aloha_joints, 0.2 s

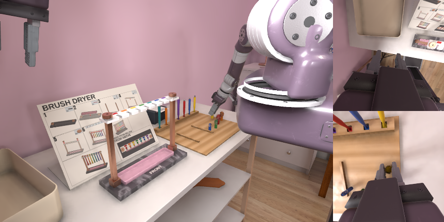R joints 48 75 25 52 -119 -21 76, 464 -532 48, 42 0 -91, -1 -100 0, 21. L joints 29 18 10 93 1 43 -40, 468 409 447, 24 12 -96, -16 -97 -16, 42. Torso joints 875. Base. Camera 18 573 486, 54 -77 -35, -82 -57 -1
[0.503, 0.307, 0.180, 1.625, 0.015, 0.757, -0.690, 0.45, 0.837, 1.316, 0.437, 0.901, -2.076, -0.365, 1.330, 0.23, 0.875, 0.000, 0.000, 0.000]

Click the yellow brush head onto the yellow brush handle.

[0.504, 0.308, 0.180, 1.625, 0.015, 0.757, -0.690, 0.45, 0.825, 1.262, 0.402, 0.968, -2.122, -0.374, 1.383, 0.00, 0.875, 0.000, 0.000, 0.000]
